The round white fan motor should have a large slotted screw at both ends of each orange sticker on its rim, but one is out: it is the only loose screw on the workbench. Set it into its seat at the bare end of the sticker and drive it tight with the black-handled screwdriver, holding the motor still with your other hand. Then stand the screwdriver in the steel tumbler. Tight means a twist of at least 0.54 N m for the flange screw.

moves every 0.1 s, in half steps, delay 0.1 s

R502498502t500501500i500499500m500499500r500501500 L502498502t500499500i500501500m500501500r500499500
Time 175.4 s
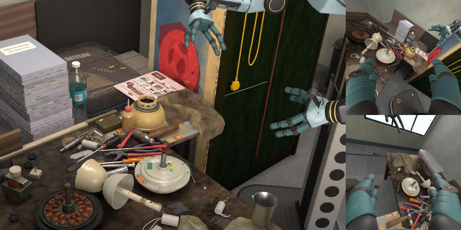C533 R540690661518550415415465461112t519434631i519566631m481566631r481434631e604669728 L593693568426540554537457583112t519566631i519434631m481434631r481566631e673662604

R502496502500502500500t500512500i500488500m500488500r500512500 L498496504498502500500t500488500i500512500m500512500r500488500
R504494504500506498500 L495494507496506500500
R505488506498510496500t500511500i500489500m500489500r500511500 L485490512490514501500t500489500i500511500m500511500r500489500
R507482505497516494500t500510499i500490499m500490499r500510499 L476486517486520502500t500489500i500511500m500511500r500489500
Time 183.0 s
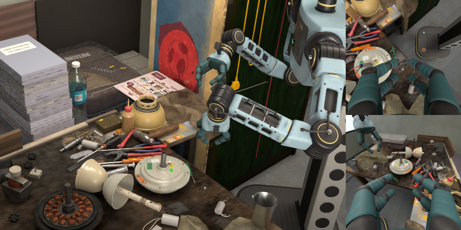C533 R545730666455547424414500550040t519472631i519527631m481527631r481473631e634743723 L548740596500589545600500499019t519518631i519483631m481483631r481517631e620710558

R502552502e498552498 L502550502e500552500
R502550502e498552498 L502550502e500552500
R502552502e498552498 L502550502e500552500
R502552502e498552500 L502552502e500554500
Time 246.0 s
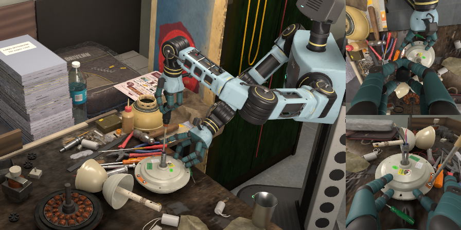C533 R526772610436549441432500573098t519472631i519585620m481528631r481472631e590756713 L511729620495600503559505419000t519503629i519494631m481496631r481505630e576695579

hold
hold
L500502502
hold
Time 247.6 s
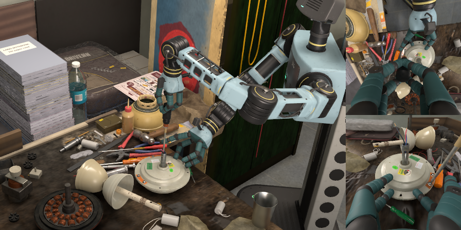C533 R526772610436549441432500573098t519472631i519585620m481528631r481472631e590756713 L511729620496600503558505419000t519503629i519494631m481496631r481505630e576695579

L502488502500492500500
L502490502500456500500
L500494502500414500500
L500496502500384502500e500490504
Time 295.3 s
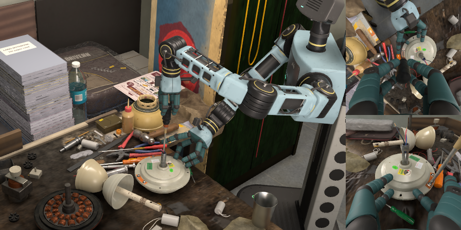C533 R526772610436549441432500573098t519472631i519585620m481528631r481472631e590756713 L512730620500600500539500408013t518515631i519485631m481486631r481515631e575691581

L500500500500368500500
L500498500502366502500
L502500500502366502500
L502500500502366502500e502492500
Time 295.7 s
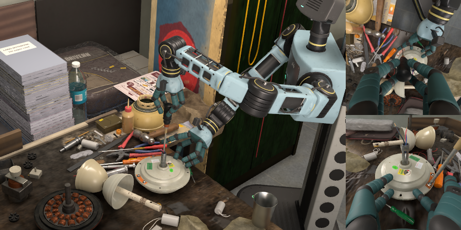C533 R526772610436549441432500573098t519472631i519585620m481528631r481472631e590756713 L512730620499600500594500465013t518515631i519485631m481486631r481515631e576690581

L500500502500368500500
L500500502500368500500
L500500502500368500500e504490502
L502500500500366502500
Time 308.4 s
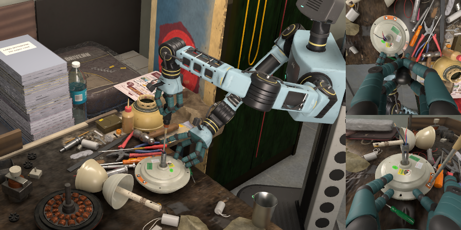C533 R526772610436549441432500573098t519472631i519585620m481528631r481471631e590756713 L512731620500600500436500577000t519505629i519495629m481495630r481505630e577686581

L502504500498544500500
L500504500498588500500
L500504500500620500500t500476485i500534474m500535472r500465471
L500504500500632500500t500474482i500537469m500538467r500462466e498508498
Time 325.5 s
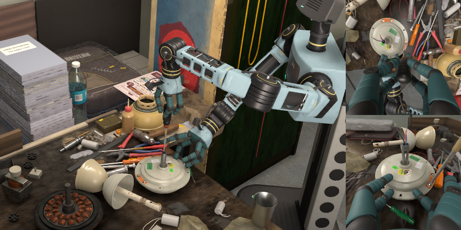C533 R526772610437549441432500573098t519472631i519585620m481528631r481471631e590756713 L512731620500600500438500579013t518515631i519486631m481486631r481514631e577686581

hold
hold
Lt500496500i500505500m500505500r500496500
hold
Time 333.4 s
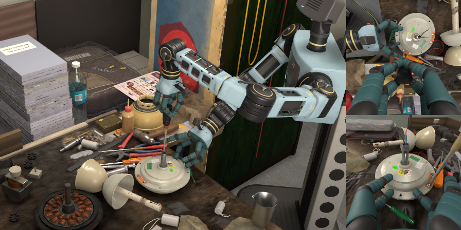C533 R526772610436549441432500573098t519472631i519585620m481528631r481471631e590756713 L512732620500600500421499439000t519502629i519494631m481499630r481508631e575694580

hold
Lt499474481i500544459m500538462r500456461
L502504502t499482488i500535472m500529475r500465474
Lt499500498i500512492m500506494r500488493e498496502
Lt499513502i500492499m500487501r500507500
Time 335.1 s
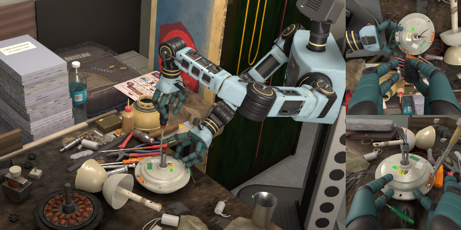C533 R526772610437550441432500573098t519472631i519585620m481528631r481471631e590756713 L512730620500600500426500433016t519519631i519487630m481487630r481515630e575693581

L500500502500418500500t499492498i500507497m500507498r500494498
L500500500500442500500t499498500i500501500m500502500r500500501
L502498500500470500500t499501501i500498502m500498502r500503502
Lt499501501i500498502m500498502r500503502
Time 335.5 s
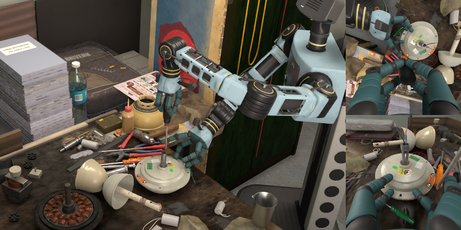C533 R526772610437550441432500573098t519472631i519586620m481528631r481471631e590755713 L512730620500600500461500408002t519511629i519493628m481494628r481509628e575692581

Li500497502m500497502r500504502
Lt499502501i500494502m500493502
Lt499496499i500502499m500502499r500499499
L500500502t499486494i500519491m500519491r500483492
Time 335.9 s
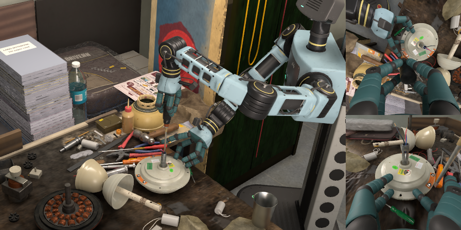C533 R526772610437550441432500573098t519472631i519586620m481528631r481471631e590755713 L512730620500600500462500407009t519514631i519490630m481490630r481511630e575692580

Lt499474486i500534477m500535477r500468479
Lt499471481i500538468m500538467r500464470
hold
Lt499479487i500531476m500531475r500468476
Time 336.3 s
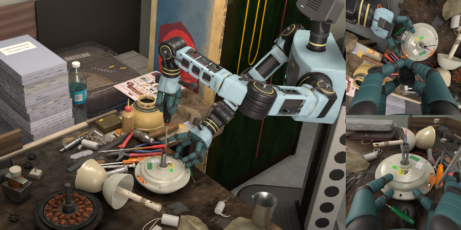C533 R526772610437550441432500573098t519472631i519586620m481528631r481471631e590755713 L512730620500600500462500407000t519507628i519497627m481497627r481507628e575692581

Lt499483490i500526482m500526481r500473482
hold
L502500500
L502502500
hold
L500504502
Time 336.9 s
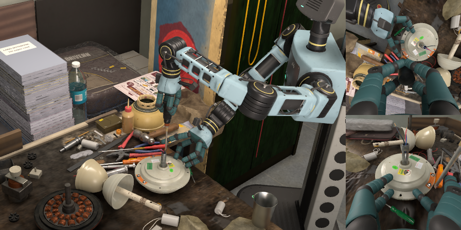C533 R526772610437550441432500573098t519472631i519586620m481528631r481471631e590755713 L512731620500600500462500407000t519507628i519496628m481497628r481507628e575692580

hold
L500504502
hold
hold
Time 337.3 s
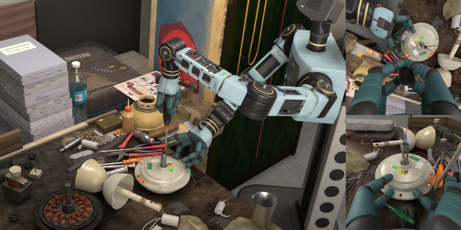C533 R526772610437550441432500573098t519472631i519586620m481528631r481471631e590755713 L512731620500600500462500407000t519507628i519496628m481497628r481507628e575692580

hold
L502500502498506502500
L502500502494512503500
L500498504492520505500
L500498504490526505500
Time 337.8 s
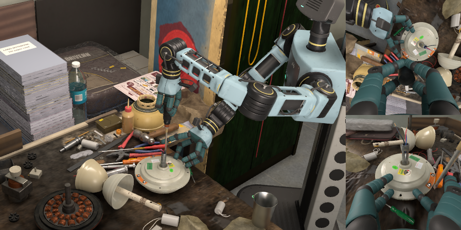C533 R526772610437550441432500573098t519472631i519586620m481528631r481471631e590755713 L512732620499600498458498409000t519507628i519496628m481497628r481507628e575692580

L501498506490528505500
L502500504490526505500
L502500504492520505500
L502500502496512502500
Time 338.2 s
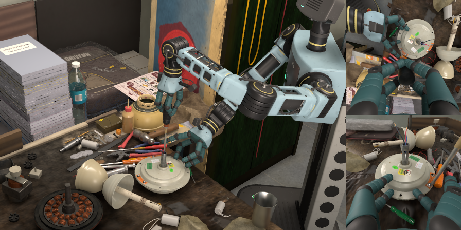C533 R526772610437549441432500573098t519472631i519586620m481528631r481471631e590755713 L512732620495600493444491417000t519507628i519496628m481497628r481507628e575692580

L500500502
L500502502500502500500
hold
hold
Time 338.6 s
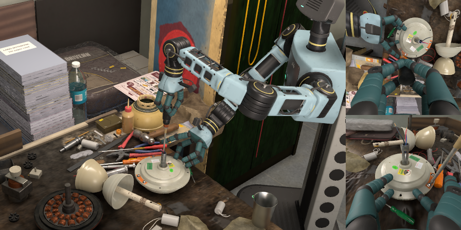C533 R526772610437549441432500573098t519472631i519586620m481528631r481471631e590755713 L512732621494599492441490420000t519507628i519496628m481497628r481507628e575692580

hold
hold
L502500500
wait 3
L500500500
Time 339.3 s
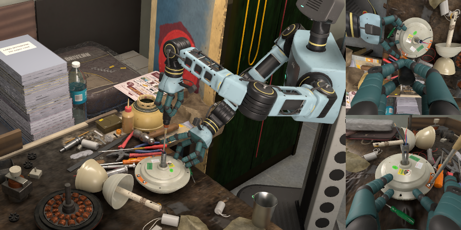C533 R526772610437549441432500573098t519472631i519586620m481528631r481471631e590755713 L512732620494599492441490420000t519507628i519496628m481497628r481507628e575692580

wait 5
L502498500
L502496500
hold
L502496502
hold
hold
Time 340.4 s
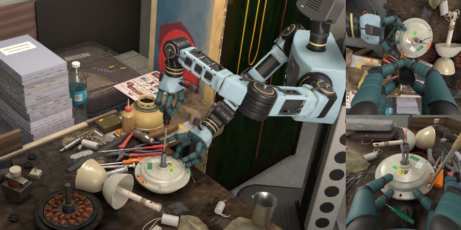C533 R526772610437549441432500573098t519472631i519586620m481528631r481471631e590756713 L512732620494599492441490420000t519507628i519496628m481497628r481507628e576692580

hold
hold
hold
L500502500
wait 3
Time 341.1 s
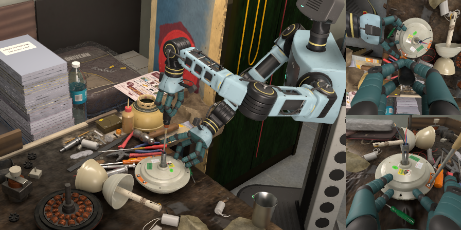C533 R526772610437549441432500573098t519472631i519586620m481528631r481471631e590755713 L512732620494599492441490420000t519507628i519496628m481497628r481507628e575692580

L502498502
L502496502
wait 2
L502500500
hold
L502502500
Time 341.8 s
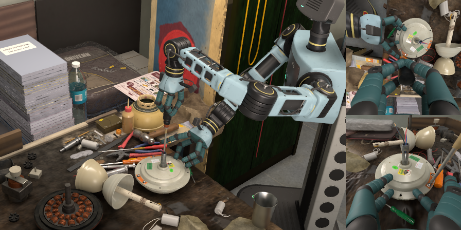C533 R526772610437549441432500573098t519472631i519586620m481528631r481471631e590755713 L512732620494599492441490420000t519507628i519496628m481497628r481507628e576692580

hold
L500502502
L500502502
L500504502
hold
Lt499481489i500528480m500528479r500471480
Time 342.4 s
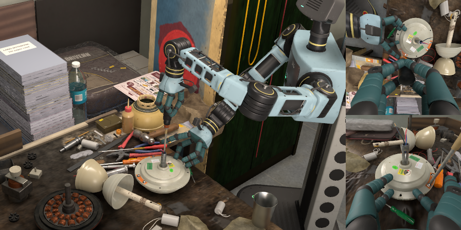C533 R526772610436549441432500573098t519472631i519586620m481528631r481471631e590755713 L512732620494599492441490420000t519507628i519497627m481497627r481507628e576693580

L500504500t499478487i500531475m500531475r500468476
Lt499476484i500534471m500534470r500465471
Lt499475483i500536468m500535468r500463469
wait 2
L500500502500502500500
L500496502500504500500
hold
Lt499479487i500531476m500531475r500468476
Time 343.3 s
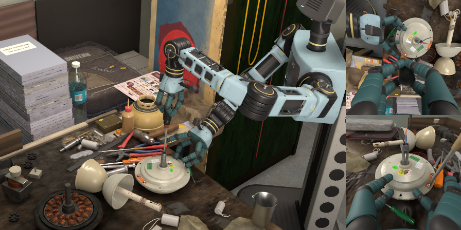C533 R526772610437549441432500573098t519472631i519586620m481528631r481471631e590756713 L512732620494599492440490421000t519507628i519497627m481497627r481506628e576693580

Lt499483490i500526482m500526481r500473482
hold
L502500502m500526482
hold
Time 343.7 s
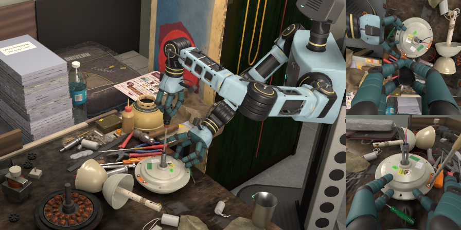C533 R526772610437549441432500573098t519472631i519586620m481528631r481471631e590756713 L512732621493599492440490421000t519507628i519496628m481497628r481507628e576692580

L502502500
L500504500m500526481
hold
L500504502
Lt499480488i500530478m500530477r500469478
Lt499477485i500533473m500533472r500466473
L500504500t499474482i500536468m500536467r500463468
Lt499475483
hold
Lm500535468
L504504504498500502500
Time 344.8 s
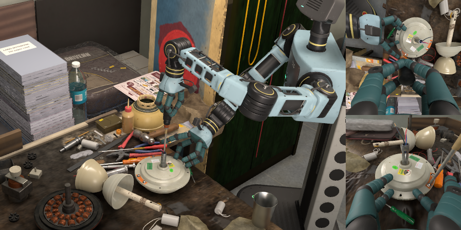C533 R526772610436549441432500573098t519472631i519586620m481528631r481471631e590755713 L512732621493599492440490421000t519507628i519497627m481497628r481507628e576693580

L509504507494500505500
L515504512493500509500
L520504514491500511500
L522506518489504513500e509490491
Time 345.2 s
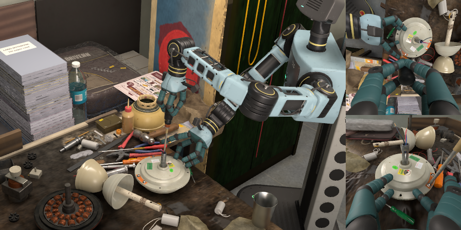C533 R526772610437549441432500573098t519472631i519586620m481528631r481471631e590755713 L514732622489599488440484421000t519507628i519497627m481497628r481507628e576692579

L524508517489508513500
L522508514491512509500
L515508506495514507500
L508506501496516502500
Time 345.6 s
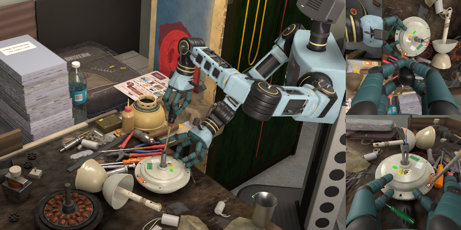C533 R526772610436549441432500573098t519472631i519586620m481528631r481471631e590755713 L518733625481597484437475426000t519507628i519497627m481497628r481507628e578691577

L506506497498516500500
hold
L502506498500506500500
hold
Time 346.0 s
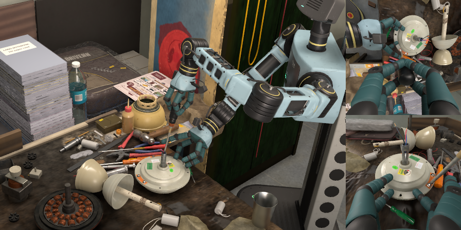C533 R526772610436549441432500573098t519472631i519586620m481528631r481471631e590755713 L518733625479597484432474431000t519507628i519497627m481497628r481507628e579691576

hold
hold
L500506498500506498500
L500506496500512498500
L502506496500516500500
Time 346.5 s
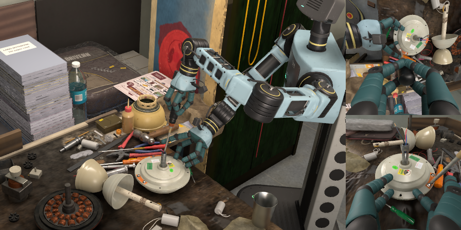C533 R526772610436549441432500573098t519472631i519586620m481528631r481471631e590755713 L518733624479597485430474433000t519507628i519497627m481497628r481507628e579691575

L502506496500516500500
L502506496500516500500
L502506496500516498500
L502506496500512498500
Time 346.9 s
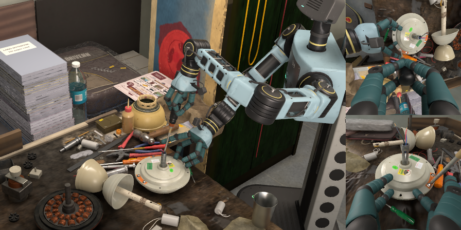C533 R526772610436549441432500573098t519472631i519586620m481528631r481471631e590755713 L519733624477597487424474440000t519507628i519497627m481497628r481507628e580692574

hold
hold
hold
L494504497502496496500
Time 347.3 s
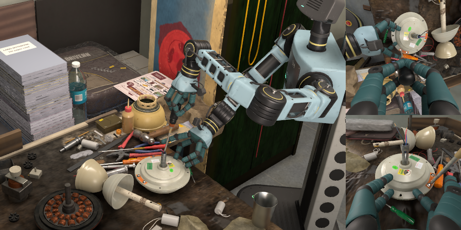C533 R526772610436549441432500573098t519472631i519586620m481528631r481471631e590755713 L519733624477597488422475443000t519507628i519497627m481497628r481507628e580692573

L485502496503492492500
L477502492507488487500
L470500487508488483500
L466502484510490479500
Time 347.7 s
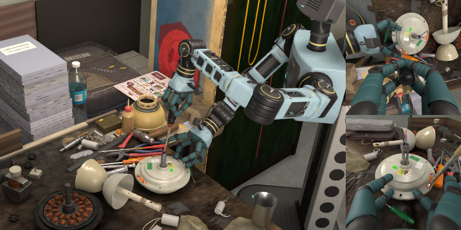C533 R526772610436549441432500573098t519472631i519586620m481528631r481471631e590755713 L516732622484598490424482438000t519507628i519497627m481497628r481507628e578692576

L464502482510494479500
L464504482512498479500
L466504484510500481500
L470506483510496483500
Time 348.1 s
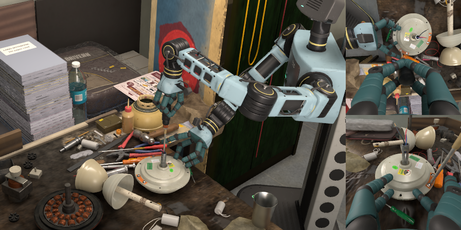C533 R526772610436549441432500573098t519472631i519586620m481528631r481471631e590755713 L510732619498600497424496436000t519507628i519497627m481497628r481507628e574693581

L476506486506490485500
L487506489505484491500
L495506494502480496500
L502506496500478500500
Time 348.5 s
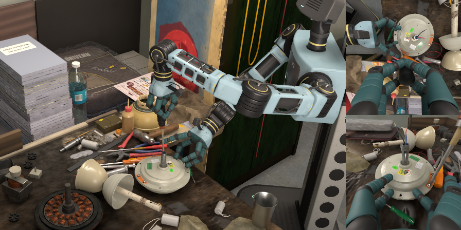C533 R526772610437549441432500573098t519472631i519586620m481528631r481471631e590755713 L507732617504600501429504430000t519507628i519497627m481497628r481507628e572694585

L502506496500478500500
L502506498500484500500
hold
hold
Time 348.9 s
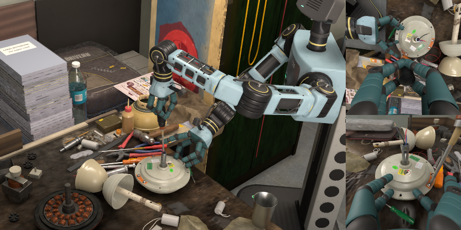C533 R526772610436549441432500573098t519472631i519586620m481528631r481471631e590755713 L507732617504600501436503423000t519507628i519497627m481497628r481507628e572694584

hold
L502506502498506500500e504492500
L507504505496512502500e506494495
L513504511493514507500
L522504516491514513500
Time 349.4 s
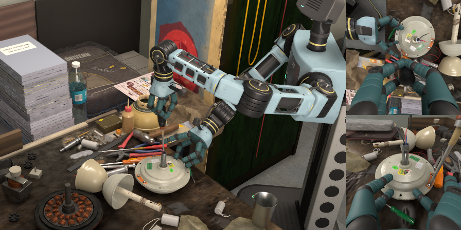C533 R526772610436549441432500573098t519472631i519586620m481528631r481471631e590756713 L508732617503600500433501426000t519507628i519497627m481497628r481507628e573693584

L530504521490510517500
L535504522488506519500
L534506520488502519500
L532506521488500517500
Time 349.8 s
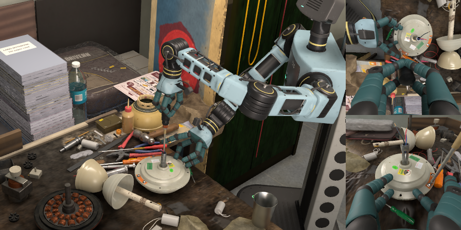C533 R526772610436549441432500573098t519472631i519586620m481528631r481471631e590756713 L512732621492599493430489430000t519507628i519497627m481497628r481507628e577692578

L528508519490496515500
L524508517489492513500
L515506512493490509500
L507506507496488504500
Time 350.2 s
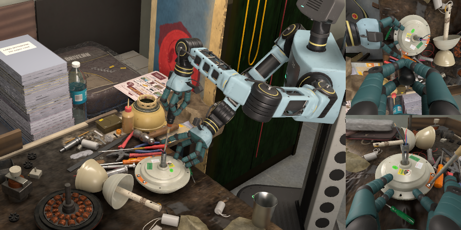C533 R526772610437549441432500573098t519472631i519586620m481528631r481471631e590756713 L517733624482597486433477429000t519507628i519497627m481497628r481507628e578691577

L500504504500486500500
L498502502500486500500t499477485i500532473m500532472r500466473
Lt499475483i500535469m500535468r500463469
Lt499476485i500533472m500533471r500465472
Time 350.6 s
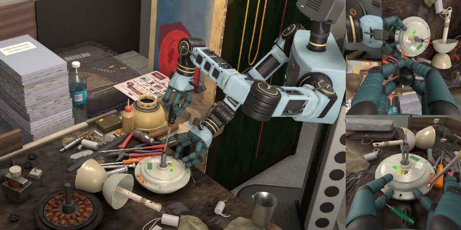C533 R526772610437549441432500573098t519472631i519586620m481528631r481471631e590756713 L517733625482597483439476424000t519507628i519497627m481497628r481507628e577691578

Lt499476484i500534471m500534470r500464471
Lt499475483i500535469m500535468r500463469
Lt499479487i500531476m500531475r500468476
Lt499483490i500526482m500526481r500473482
L496502496504500496500t499481489i500528480m500528479r500471480
L491500493505500493500t499478486i500531475m500531474r500467475
L483500488509502489500t499476484i500534470m500534470r500464471
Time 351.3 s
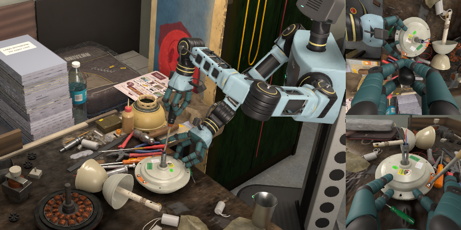C533 R526772610437549441432500573098t519472631i519586620m481528631r481471631e590755713 L517733624484597484440478423000t519507628i519497628m481497628r481507628e577691578

L478502484511504487500t499474483i500536468m500535468r500463469
L478502482511506487500
L482504484509510487500r500463468
L489504489505514491500
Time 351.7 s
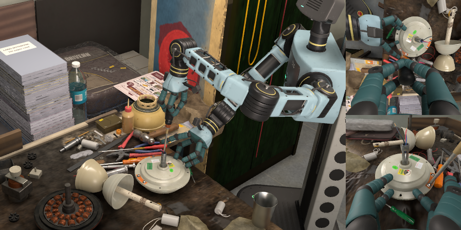C533 R526772610436549441432500573098t519472631i519586620m481528631r481471631e590755713 L513733622491599491437487424000t520506628i519497628m481498628r481507628e576692579

L495504494502518496500m500535468
L498506498500514500500
Le500498500
L500506500500504500500
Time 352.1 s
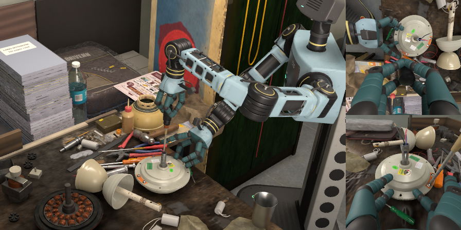C533 R526772610436549441432500573098t519472631i519586620m481528631r481471631e590756713 L512733621492599493430489429000t520506628i519497628m481498628r481507628e576693579

hold
hold
L500506500500510500500
L500506500500520500500
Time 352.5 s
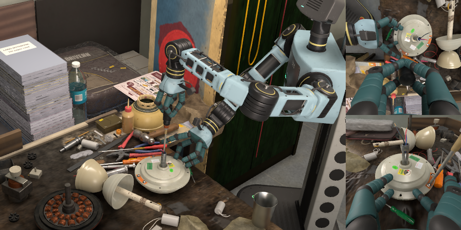C533 R526772610436549441432500573098t519472631i519586620m481528631r481471631e590756713 L512733621492599493429489430000t520506628i519497628m481498628r481507628e576692579

L502506500500528498500
L502504500500528498500
L500504500500520500500
L500504500500512500500t499502504i500493504m500498504r500501503
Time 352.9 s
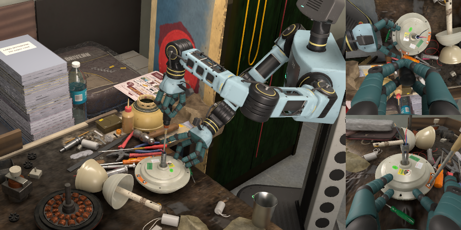C533 R526772610436549441432500573098t519472631i519586620m481528631r481471631e590756713 L512733620492599494420490441000t520505628i519496628m481498627r481507628e577693578

Li500493503
Lt499501503
Lt499498501m500497501r500496500
L500508500500504500500t499502501r500495500
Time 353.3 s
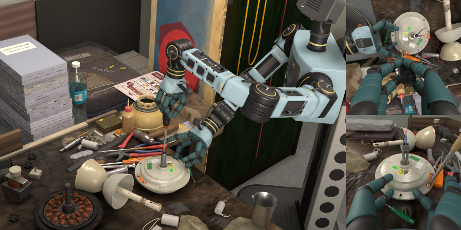C533 R526772610436549441432500573098t519472631i519586620m481528631r481471631e590756713 L512732620491599494418490443000t520505630i519490631m481495631r481510631e577693578

L500508500500516500500t499499500i500504499m500506498r500495499
L500508500500528498500t499487493i500524488m500526485r500477487
L502508500500526498500t499477484i500538472m500540469r500463471
Lt499473478i500542462m500543458r500457460
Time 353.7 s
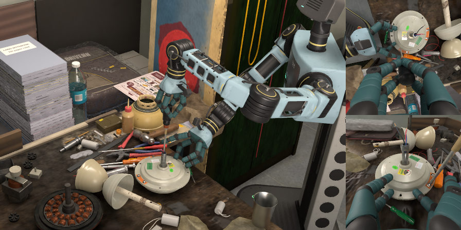C533 R526772610436549441432500573098t519472631i519586620m481528631r481471631e590756713 L512733620491599495413489452000t520502629i519492630m481496631r481508631e577693578

Lt498474480
hold
L500504500
L500504500500502500500
L500504500498514500500
